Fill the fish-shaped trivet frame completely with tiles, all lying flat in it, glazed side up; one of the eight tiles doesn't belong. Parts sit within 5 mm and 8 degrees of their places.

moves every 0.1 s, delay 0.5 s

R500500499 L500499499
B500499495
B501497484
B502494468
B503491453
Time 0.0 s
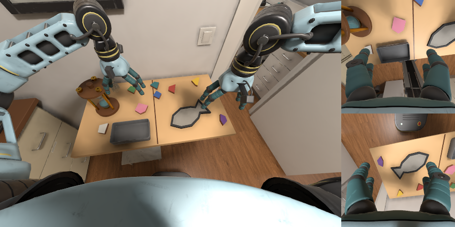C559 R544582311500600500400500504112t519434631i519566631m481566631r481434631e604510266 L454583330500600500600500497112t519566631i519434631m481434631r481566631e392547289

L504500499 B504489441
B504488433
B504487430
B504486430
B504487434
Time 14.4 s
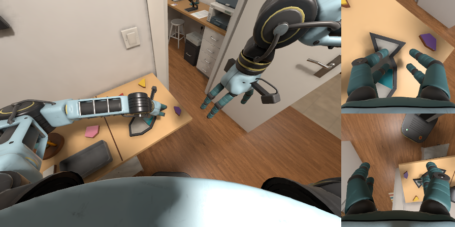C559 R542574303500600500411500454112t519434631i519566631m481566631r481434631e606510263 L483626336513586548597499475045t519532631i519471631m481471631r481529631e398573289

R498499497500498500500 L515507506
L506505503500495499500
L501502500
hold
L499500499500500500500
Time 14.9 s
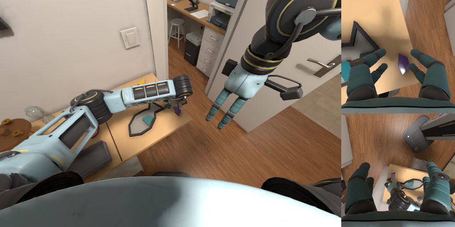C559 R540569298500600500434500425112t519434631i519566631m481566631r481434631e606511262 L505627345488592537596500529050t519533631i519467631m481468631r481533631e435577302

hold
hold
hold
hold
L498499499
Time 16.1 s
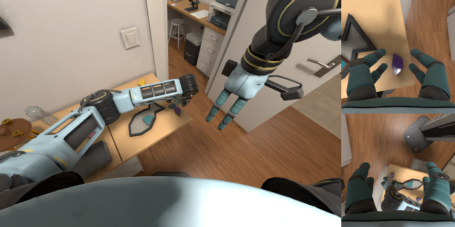C559 R539569297500600500434500425112t519434631i519566631m481566631r481434631e606511261 L507629346486593535593500536050t519533631i519467631m481467631r481533631e442578302

L498524498
L499524498
L499517499
hold
L499503499
hold
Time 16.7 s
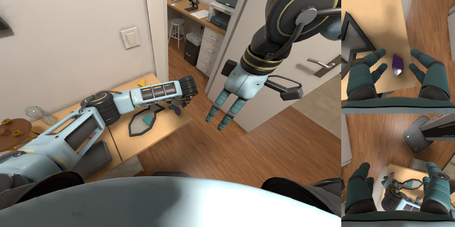C559 R539569297500600500434500425112t519434631i519566631m481566631r481434631e606510262 L507632346486593535593500536050t519533631i519467631m481467631r481533631e442579301

hold
hold
Lt500488500i500512500m500512500r500488500
hold
Lt500488500i500511500m500512500r500488500
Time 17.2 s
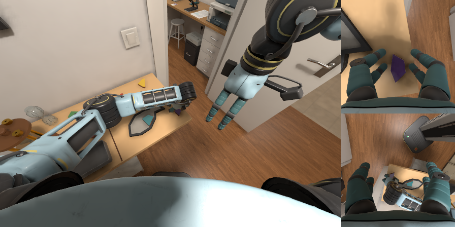C559 R539569297500600500434500425112t519434631i519566631m481566631r481434631e606510262 L507638346486593535593500536050t519533631i519467631m481467631r481533631e443581300

Lt500493498i500511497m500511497r500489497
Lt500486494i500522491m500522491r500477491
Lt500483492i500527487m500529487r500471487
L499495499t500489496i500517493m500524491r500476490
L499488499t500509505i500486506m500502501r500498501
L494478498500499500500t500511505
L486471497500497500500r500497500
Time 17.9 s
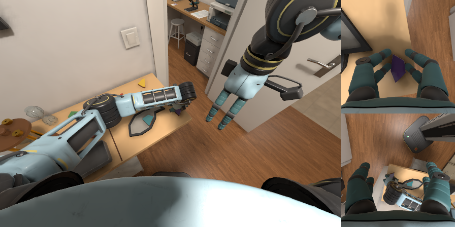C559 R539569297500600500434500425112t519434631i519566631m481566631r481434631e606510262 L507638346486593535593500536024t519520631i519480631m481477631r481523631e443581300

L471470495500492500500m500504499r500495499
L453475494500486500500m500505499r500494499
L437485492500482500500m500506499e451490499
L428494491500479500500r500493498e445491494
L427500490500479500500m500507498
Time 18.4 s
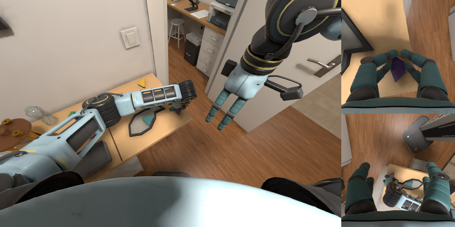C559 R539569297500600500434500425112t519434631i519566631m481566631r481434631e606510261 L507636346486593535593500536005t519513629i519492627m481478631r481523631e442580301

L431504490499480501500r500492498
L443508491499483501500m500508498
L459511493499487501500m500509498r500492498
L475510496
L487506498500496501500m500510497r500491497
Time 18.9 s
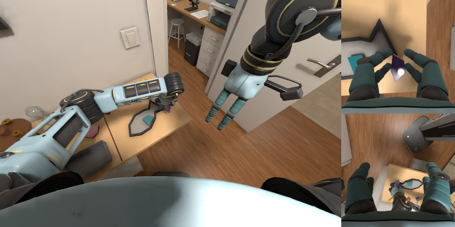C559 R539569297500600499434500425112t519434631i519566631m481566631r481434631e606510262 L491626344482593533587499550023t519520631i519481631m481477632r481523632e426576301

Lr500490497
L498501499500499500500m500511497
hold
Lr500489496
Lm500512496
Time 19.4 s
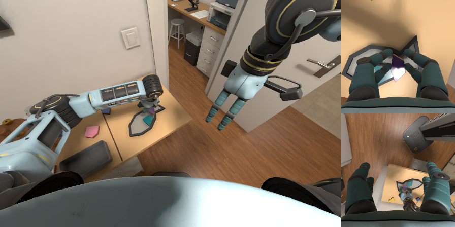C559 R539569297500600500434500425112t519434631i519566631m481566631r481434631e607511262 L468629341475593527572500569023t519520631i519480631m481477632r481522632e411577296

Lr500488496
L500499498m500513496
L501499498r500487496
Lm500513496
Lr500486496
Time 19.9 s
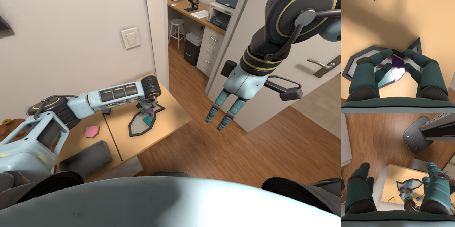C559 R539569297500600500434500425112t519434631i519566631m481566631r481434631e606511262 L466630341474593526571500571023t519520631i519480631m481478632r481522632e410577295

Lm500514495
hold
Lm500515495r500485496
hold
L499501499500498500500m500515495r500484495
L499503500499496500500
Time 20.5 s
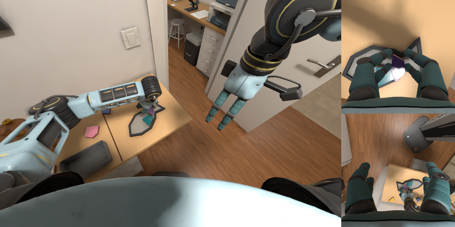C559 R539569297500600500434500425112t519434631i519566631m481566631r481434631e606511262 L466630341474593526571500571023t519520631i519480631m481478632r481522631e411577295

L500505500m500516495r500483495
L500505500
L500505499r500482494
L499505498m500517494
L498505497r500482494
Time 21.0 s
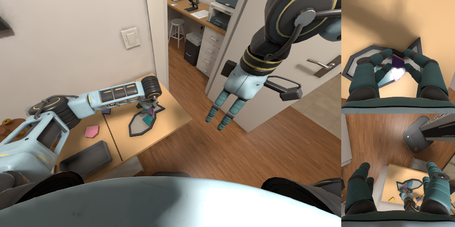C559 R539569297500600500434500425112t519434631i519566631m481566631r481434631e606511262 L466631341473593526570500571023t519520631i519480631m481478631r481522632e411577295

L498505497m500518494r500481494
L498505498
L499505499
L500505500r500480493
L501505500500501500500m500519493
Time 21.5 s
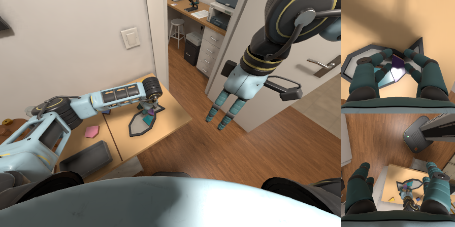C559 R539569297500600500434500425112t519434631i519566631m481566631r481434631e606511262 L466633341473593525568501573023t519520631i519480631m481478631r481522632e412578295

hold
Lm500520493r500479492
hold
hold
Lt500512500i500488500m500508495r500491495
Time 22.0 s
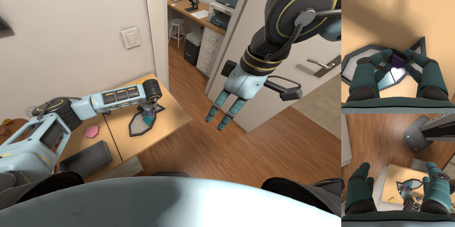C559 R539569297500600500434500425112t519434631i519566631m481566631r481434631e606511262 L466635341473593525568501573023t519520631i519480631m481478631r481522632e411579295

Lm500506496r500493495
Lm500505496r500495496
Lm500503497r500496497
Lm500502498r500498498
Lm500500499r500500499
Lm500499500r500502500
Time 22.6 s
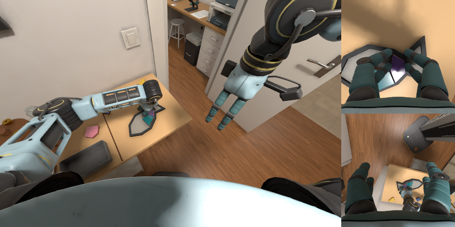C559 R539569297500600500434500425112t519434631i519566631m481566631r481434631e606511262 L466636341473593525569501573027t519522631i519479631m481478631r481522631e412579295

Lm500498501r500503501
Lm500497501r500504501
Lm500494502r500506502
Lm500494502r500506502
Lr500505501
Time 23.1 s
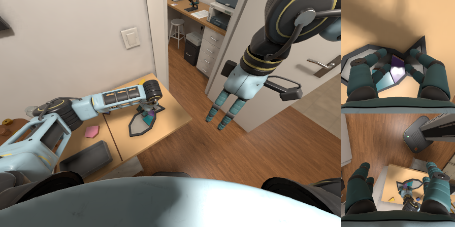C559 R539569297500600500434500425112t519434631i519566631m481566631r481434631e606511262 L466636341473593525569501573047t519532631i519469631m481476629r481523629e412579295

Lr500503501
hold
L500498499t500504500i500496500m500495500r500505500
L500491499r500504500
L497482499500501499500m500496500
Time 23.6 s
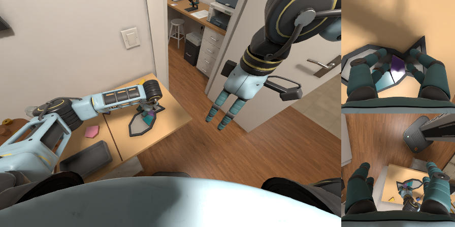C559 R539569297500600500434500425112t519434631i519566631m481566631r481434631e606511262 L466636341473593525569501573047t519532631i519469631m481471630r481528630e412579295

L486473499497505496500
L470470498493510493500
L449473498487517489500
L432480497482522486500
L421487497478526484500
L416493497475528485500
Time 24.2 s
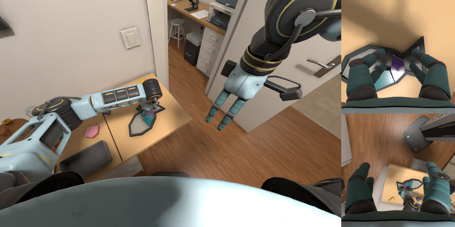C559 R539569297500600500434500425112t519434631i519566631m481566631r481434631e606511262 L466635341473593525569501573053t519535631i519466631m481466631r481534631e411578295

L415497498474529486500
L417500498473529488500
L422503498474528491500
L430507498476525494500
L447511497481520497500
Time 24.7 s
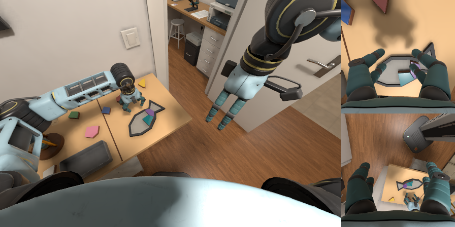C559 R539569297500600500434500425112t519434631i519566631m481566631r481434631e607511262 L446625340492599511584501554054t519535631i519465631m481465631r481535631e392570285

L465513497487514499500
L482511497493508500500
hold
hold
hold
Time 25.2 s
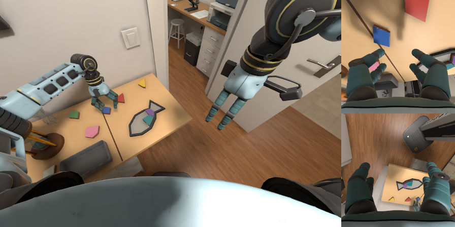C559 R539569297500600500434500425112t519434631i519566631m481566631r481434631e607511262 L413625339505596474598500517054t519535631i519465631m481465631r481535631e387566280

hold
hold
hold
L501499499
L502499500
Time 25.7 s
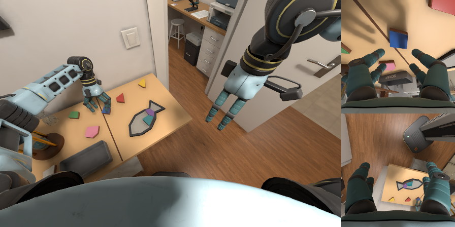C559 R539569297500600500434500425112t519434631i519566631m481566631r481434631e607510262 L404629338503593462600499505054t519535631i519465631m481465631r481535631e390567284

hold
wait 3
L500508498
L501517498
L501524498
L501525499
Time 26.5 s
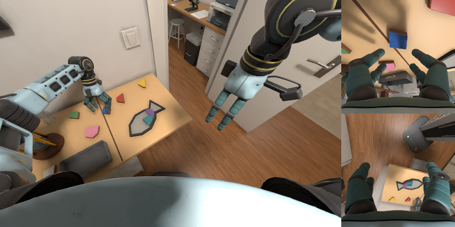C559 R539569297500600500434500425112t519434631i519566631m481566631r481434631e607511262 L404629339502593462600500505054t519535631i519465631m481465631r481535631e391567284

L500518499
hold
hold
hold
hold
Lt500494500i500506500m500506500r500494500
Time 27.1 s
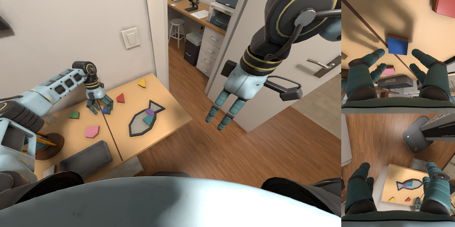C559 R539569297500600500434500425112t519434631i519566631m481566631r481434631e607511262 L405634338502593462600500505054t519535631i519465631m481465631r481535631e392570285

Lt500496500i500502500m500502500r500498500
Lt500492499i500513498m500513498r500487498
Lt500496500i500504500m500505500r500496500
Lt500496500i500505500m500505500r500495500
Lt500500501i500501500m500502500r500498500
Lt500489497i500518495m500517495r500483495
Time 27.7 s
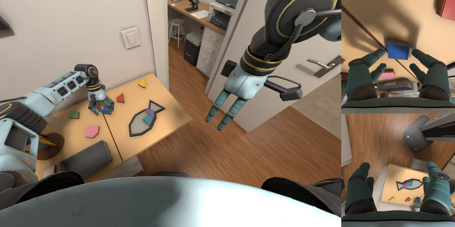C559 R539569297500600500434500425112t519434631i519566631m481566631r481434631e607511262 L404638339502593462600500505053t519535631i519465631m481465631r481534631e393571285

Lt500479493i500533487m500531487r500469487
L501498499t500473489i500540480m500537481r500464481
L501490499500499500500t500476491i500537483m500523488r500477488
L501481499500498500500t500478493i500535486m500511496r500489496
L505472498500492500500t500481495i500531489m500507498r500493498
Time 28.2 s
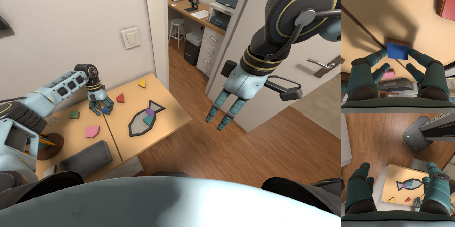C559 R539569297500600500434500425112t519434631i519566631m481566631r481434631e607511262 L404638339502593462600500505041t519529631i519472631m481474631r481526631e393571285

L510468496500483500500t500484496i500527491m500504499r500496500
L518471495500472500500t500486497i500524493m500502500r500499500
L524478493500462500500t500488498i500521494m500499501r500501501
L528487492500455500500t500489498i500518495m500497501r500503501
L530492492500452500500t500490498i500516496m500496502r500504502
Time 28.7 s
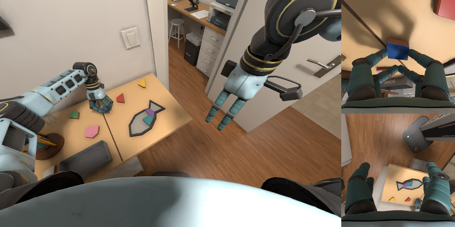C559 R539569297500600499434500425112t519434631i519566631m481566631r481434631e607511262 L405635338503593462600500507036t519526630i519473631m481494625r481506624e392570284

L530496491500451500500t500492498i500514497m500494502r500506502
L531498491499450499500i500512497m500494502r500506502
L531500491499450499500t500493499
L532500491500450499500
L532500491500450499500t500491499i500515497m500501500r500499500
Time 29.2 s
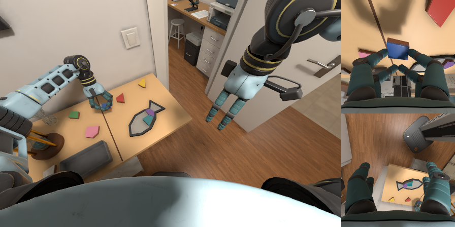C559 R539569297500600499434500425112t519434631i519566631m481566631r481434631e607511262 L413625337518593468587500550037t519527631i519473631m481492627r481508626e387567280

L533500490500450499500t500490498i500516496m500503499r500497499
L533500490500449499500
L533501491500450499500i500515496m500501499r500499499
L533501491500450499500t500492498i500513497m500498501r500502501
L534501491501450499500t500493498i500512497m500497501r500503501
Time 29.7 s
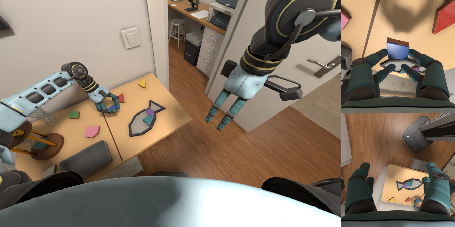C559 R539569297500600499434500425112t519434631i519566631m481566631r481434631e607511262 L426625334534593487534500594038t519527631i519473631m481486629r481514628e381567271

L534501490501450499500m500496501r500504501
L534501491501450499500
L532503492500453498500t500492498i500514497m500501500r500499500
L529505493500458498500t500490498i500517496m500504499r500496499e513517519
L522508495500467499500t500488497i500519495m500506498r500494498
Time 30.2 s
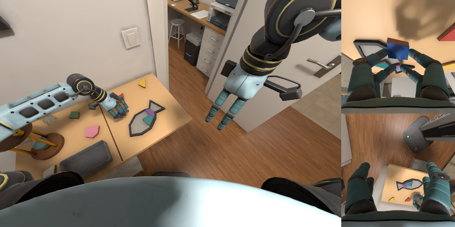C559 R539569297500600499434500425112t519434631i519566631m481566631r481434631e607511262 L439626332534593513464500593038t519527631i519473631m481488628r481512628e376564263

L515510496500477499500
L508508497500487500500t500489497i500517495m500502499r500498499
Lt500490498i500516496m500499501r500501501
Lt500491498i500514496m500497501r500503501
Lt500492498
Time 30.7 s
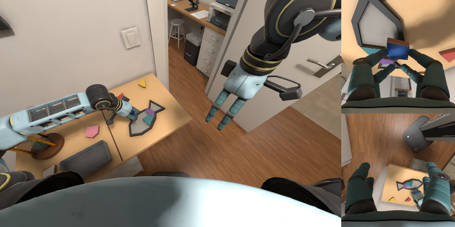C559 R539569297500600500434500425112t519434631i519566631m481566631r481434631e607510262 L451627329519593532415500552038t519527631i519473631m481487628r481513628e379569265

Lt500492499i500513497m500497501r500503501
hold
L501501499501500500500i500514496m500499500r500501500
L501503498502501501500t500491498
L500504497502502501500
L500504498t500492498i500513497
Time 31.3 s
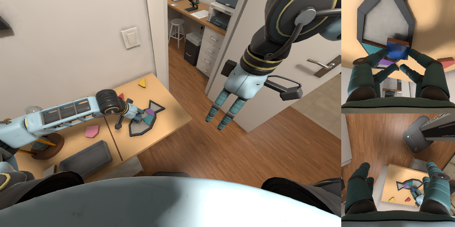C559 R539569297500600500434500425112t519434631i519566631m481566631r481434631e607510262 L454630328514593534408500538038t519527631i519473631m481489628r481511628e381572269

L500504499
L500505499
L501505498t500491498i500515496m500501500r500499500
L501505498500499500500
L501504498
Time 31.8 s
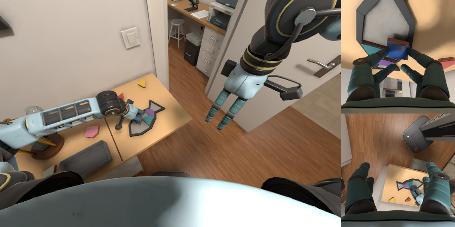C559 R539569297500600499434500425112t519434631i519566631m481566631r481434631e607510262 L454631328514592536408499539038t519527631i519473631m481487628r481513628e381572269

L501504498
L500504498
L500504499
L499504500t500492498i500514496m500499500r500501500
hold
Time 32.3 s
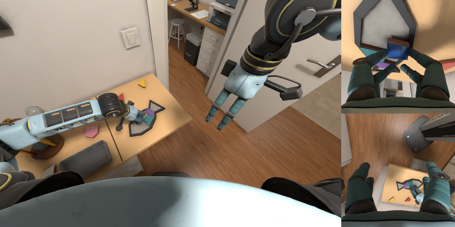C559 R539569297500600500434500425112t519434631i519566631m481566631r481434631e607510262 L454633328514592536408499540038t519527631i519473631m481487628r481513628e382573268

Li500513497
hold
Lt500490498i500516496m500502500r500498500
Lm500503499
Li500517495
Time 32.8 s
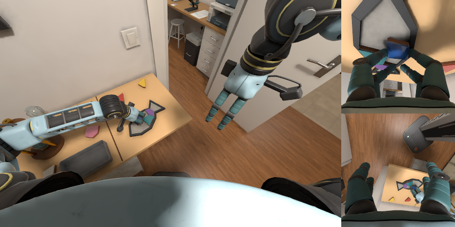C559 R539569297500600500434500425112t519434631i519566631m481566631r481434631e607510262 L454635328514592536408499539038t519527631i519473631m481488628r481513628e382574268

Li500516496m500501500
Lt500495499i500508498
Lt500501500i500499500m500499500r500501500
Lt500502500i500498500m500497500r500503500
Lt500504500i500496500m500495500r500505500
Lt500510500i500491500m500482502r500517502
Lt500510500m500481503r500518503
Lt500503500i500496500m500483503r500516503
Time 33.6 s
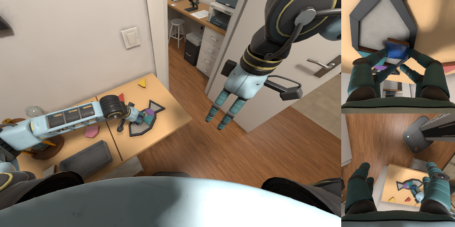C559 R539569297500600500434500425112t519434631i519566631m481566631r481434631e607510262 L454635328514592536408499539038t519527631i519473631m481489628r481511628e382574268

Lr500510502
Lm500495501
Lm500497500r500503500
Lr500502500
hold
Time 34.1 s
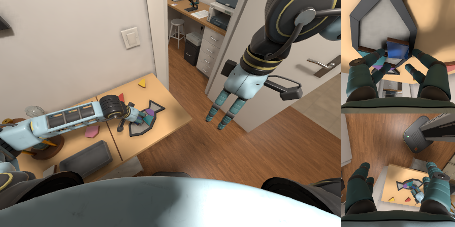C559 R539569297500600500434500425112t519434631i519566631m481566631r481434631e607510262 L454635328514592536408499539057t519537631i519464631m481473630r481526630e382574268

hold
L500491499
L498482499
L489474500497504501500
L476470501494508503500
L457473503488515506500
L440478505484520509500
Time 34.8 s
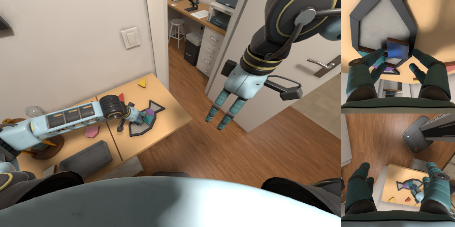C559 R539569297500600500434500425112t519434631i519566631m481566631r481434631e607510262 L454635328514592536408499539054t519535631i519464631m481466631r481534631e382574268

L429486506482524511500
L424491506481525513500
L423495506482526515500
L422497506483526517500
L422498505484527519500
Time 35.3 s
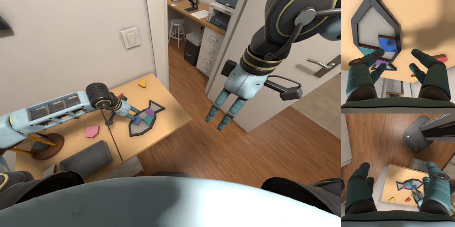C559 R539569297500600500434500425112t519434631i519566631m481566631r481434631e606511262 L447626328513595530411498546054t519535631i519464631m481466631r481534631e379568266

L422499504485527520500
L422499504486527522500
L422500504488526523500
L422501504490526524500
L423502504492526524500
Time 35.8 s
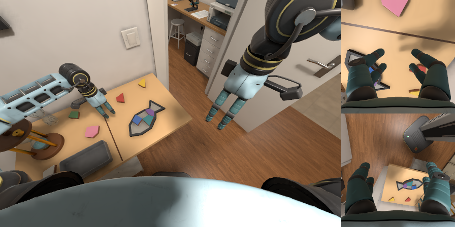C559 R539569297500600500434500425112t519434631i519566631m481566631r481434631e607511262 L414623331498600500436499577054t519535631i519464631m481466631r481534631e377562264

L427505503494525524500
L435508502496523522500
L451512501498517517500
L468514500499512512500
L483511500
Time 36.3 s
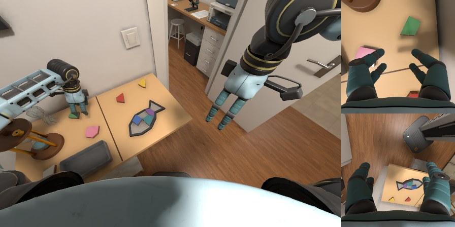C559 R539569297500600500434500425112t519434631i519566631m481566631r481434631e607511262 L384623333471595490465500594054t519535631i519464631m481466631r481534631e378562266

hold
hold
hold
hold
L501508499
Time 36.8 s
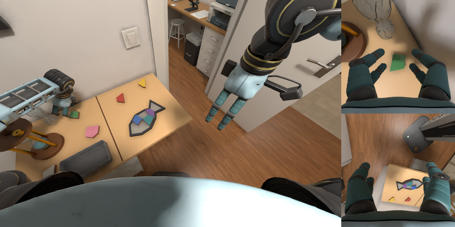C559 R539569297500600500434500425112t519434631i519566631m481566631r481434631e607511262 L359627335444583496494500600054t519535631i519464631m481466631r481534631e377562264

L501517499
L501524499
L501525499e504505507
L501518499
hold
hold
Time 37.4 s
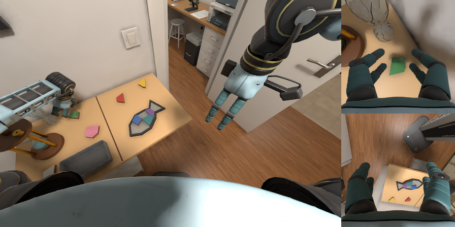C559 R539569297500600500434500425112t519434631i519566631m481566631r481434631e607510262 L357628335443582497496500600054t519535631i519464631m481466631r481534631e376562263

hold
hold
Lt500489500i500511500m500510500r500495500
hold
Lt500495500i500506500m500505500r500495500
